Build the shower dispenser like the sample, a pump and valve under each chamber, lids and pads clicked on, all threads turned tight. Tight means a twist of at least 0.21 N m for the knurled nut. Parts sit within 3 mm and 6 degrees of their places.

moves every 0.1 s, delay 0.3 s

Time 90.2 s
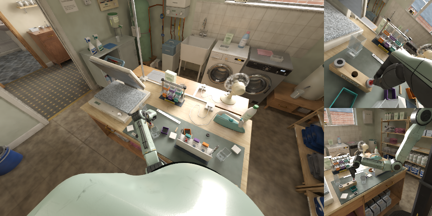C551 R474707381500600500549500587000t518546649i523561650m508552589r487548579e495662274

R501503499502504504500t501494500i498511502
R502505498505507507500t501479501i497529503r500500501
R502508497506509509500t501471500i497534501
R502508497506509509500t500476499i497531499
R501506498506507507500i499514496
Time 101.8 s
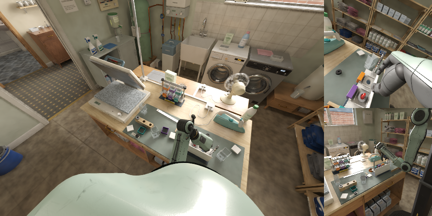C551 R571683320517597519585495448020t519529649i520583650m508552589r487548579e510668248

R528531462498503501500
R528532462498503501500
R527532462498504501500
R527532462498504502500
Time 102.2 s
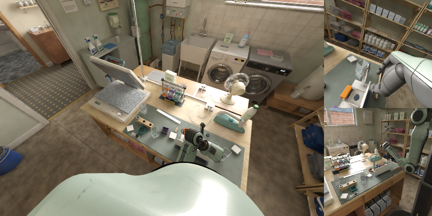C551 R581686306520596519582494444021t519528649i520584650m508552589r487548580e507668240

R527532463496503503500
R528531464494503505500
R526528468493503508500
R524526471492503509500
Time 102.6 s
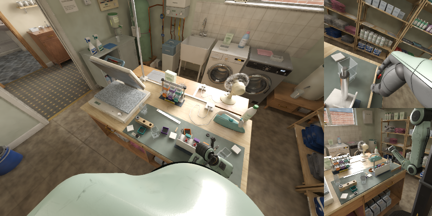C551 R594701287516598515580496440021t519528649i520584650m508552589r487548580e501668233

R520523477492503508500
R514520483493502507500
R509516489496501504500
R505513494498500502500
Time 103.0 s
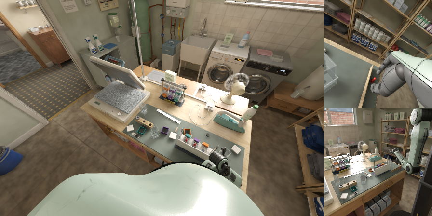C551 R604713274504600504578499437021t519528649i520584650m508552589r487548580e505668239

R501507497
R500502499
hold
hold
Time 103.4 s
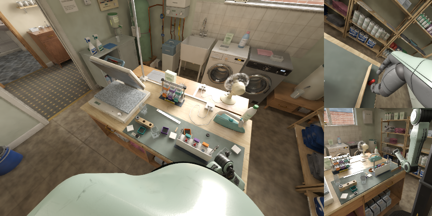C551 R607718271499600500577501437021t519528649i520584650m508552589r487548580e508668241

hold
R500507500499501499500t500504500i500497500
R500514500t500506500i500495500
R500516500
R500515500t500505500i501495500
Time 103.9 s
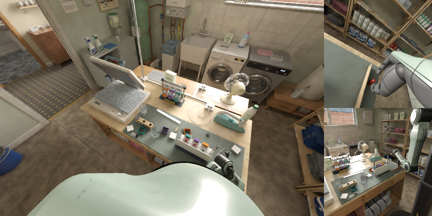C551 R607719271500600499577500436020t519529649i520583650m508552589r487548580e508668241

R500513500t500504500i501495500
R500509500t500504500i501495500
R500505500t500504500i500495500
Rt500504500i500495500
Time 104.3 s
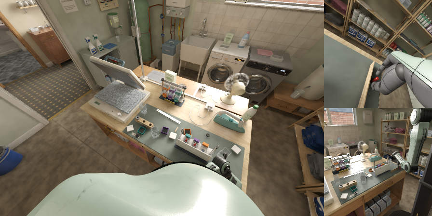C551 R607725271500600499577499436011t520535649i521578650m508552589r487548580e508668241

Rt500504500i500495500
Rt500505500i501495500
Rt500505500i501495500
Rt499500500i500498500
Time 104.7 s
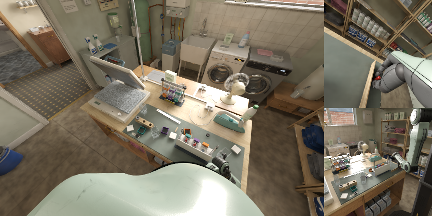C551 R607727271500600499577499436002t520541649i521571650m508552589r487548580e508668241

Rt500505498i501494498m500500499r500500499
Rt501511496i502489496m500500496r500500496
R500498500t502516494i503486494
R500495500t502515495m500500496r500500496
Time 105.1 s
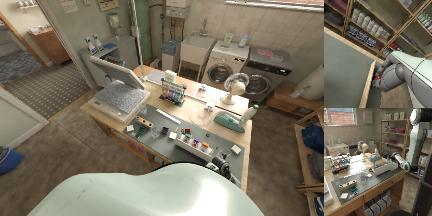C551 R607727271500600499577499436000t519542649i522568651m508552589r487548580e508668241

R500494500t502515495i502486495m500500496r500500497
R500493500m500500496r500500497
R500494500m500500496r500500497
R500496500i502485495m500500496r500501497
